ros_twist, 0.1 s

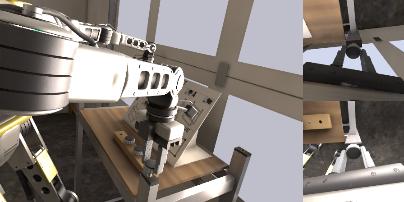R 457 -115 127, 0 -1 -100, 70 -72 0, 37. L 365 680 140, 0 0 -100, -26 97 0, 37. Base. Camera 439 -551 421, -1 95 -30, 99 6 14

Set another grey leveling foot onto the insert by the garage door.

right_twist: {linear: {x: 0.000, y: 0.000, z: 0.000}, angular: {x: 0.00, y: 0.00, z: 0.00}}
right_gripper: {position: 0.000}
left_twist: {linear: {x: 0.000, y: 0.000, z: -0.035}, angular: {x: 0.00, y: 0.00, z: 0.00}}
left_gripper: {position: 0.027}
cmd_vel: {linear: {x: 0.000, y: 0.000}, angular: {z: 0.00}}
